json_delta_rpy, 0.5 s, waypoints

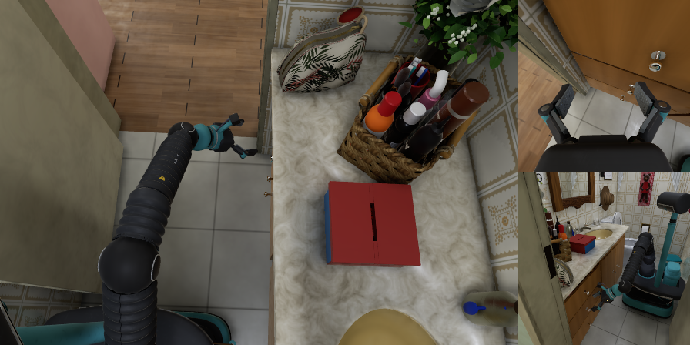R 292 717 70, 74 34 -59, 42 -91 0, 96. Camera 300 218 1062, 3 36 -93, 100 3 4

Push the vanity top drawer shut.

{"done": true}
